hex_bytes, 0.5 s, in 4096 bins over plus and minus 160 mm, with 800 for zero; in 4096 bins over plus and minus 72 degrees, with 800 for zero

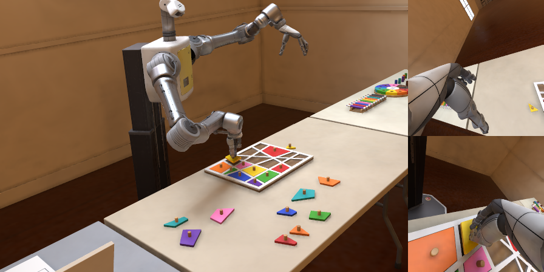R 85 834 1923, 0 100 0, 12 0 99, 5, tips 17 40 135, 26 63 136, 7 60 136, -11 44 67. L 431 415 2221, 0 100 0, -97 0 24, 104, tips 9 10 133, 25 -112 135, 7 -113 135, -11 -113 131. Base. Camera 892, -2 35 93, 100 7 0

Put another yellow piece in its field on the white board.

8058008467747E47ECFFF800800800800800800800800800800800800800800800800800800000800800800800800800800800800800800800800800800
